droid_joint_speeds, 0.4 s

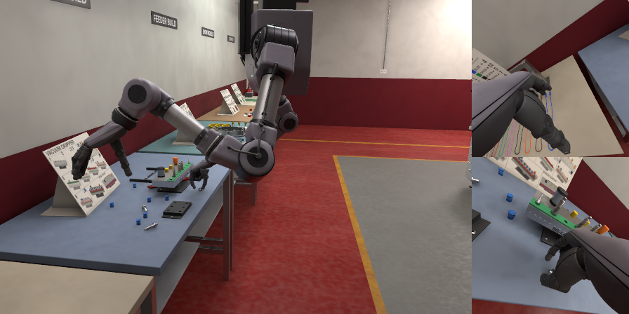R joints -34 17 98 -18 -36 55, 262 -409 36, 0 0 -100, 86 -50 0, 15, tips 15 25 124, 22 68 126, 5 44 74, -11 40 66, -27 38 60. L joints 10 30 120 26 -90 14, 498 375 336, 0 0 -100, -100 0 0, 96, tips 15 12 123, 26 -105 124, 5 -106 125, -16 -106 122, -40 -102 103. Torso joints 689. Base. Camera 260 1352 615, -9 -97 -24, -100 9 1

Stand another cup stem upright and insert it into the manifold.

[-0.06, 0.16, 0.02, 0.33, 0.15, -0.12, 0.86, 0.000, 0.000, 0.000, -0.001, -0.004, 0.000, 0.000, 0.000, 0.000, 0.000, 0.000, 0.000, 0.000, 0.000, -0.003, 0.00, 0.00, 0.00, 0.00, 0.00, 0.00, 0.00, 0.000, 0.000, 0.000, 0.000, 0.000, 0.000, 0.000, 0.000, 0.000, 0.000, 0.000, 0.000, 0.000, 0.000, 0.000, 0.000, 0.000, 0.000, 0.000]
